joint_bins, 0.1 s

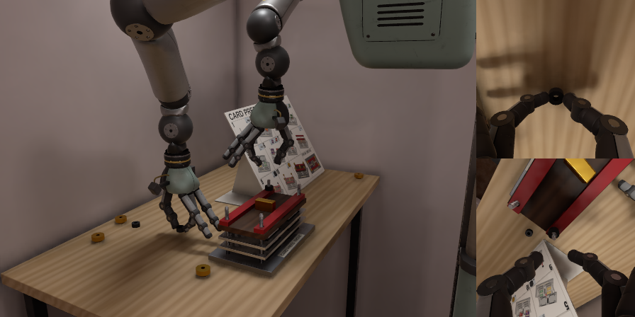R joints 94 28 -119 128 -71 -18 143, 372 -150 974, 8 -8 -99, 72 70 0, 31, tips 0 -25 145, 23 96 134, 0 23 146, -23 99 132. L joints 78 1 -122 67 -56 0 -25, 525 11 836, 1 0 -100, 100 -8 0, 16, tips 0 18 145, 23 -99 132, 0 -15 146, -23 -97 134. Torso joints 880. Base. Camera -42 741 1250, 47 -84 -27, -88 -48 -2

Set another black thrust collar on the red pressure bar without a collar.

129 128 128 128 128 129 128 63 128 128 128 128 128 128 128 128 128 128 128 128 138 133 130 145 124 129 138 1 128 128 128 128 129 129 128 128 128 128 129 129 127 128 128 128
